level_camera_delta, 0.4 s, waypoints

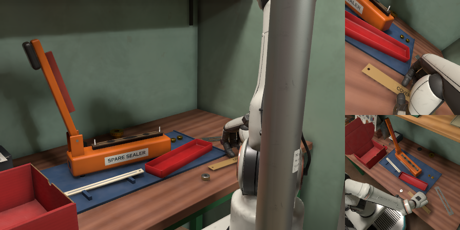R 214 504 1070, 0 100 3, -55 -2 83, 9, tips 24 44 154, 25 87 156, 9 62 98, -14 58 87, -31 57 79. Camera 507, 0 30 95, 100 1 0

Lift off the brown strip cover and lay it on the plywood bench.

R499502500500500500491t501504499i501497499m500500501r500500500l501500500
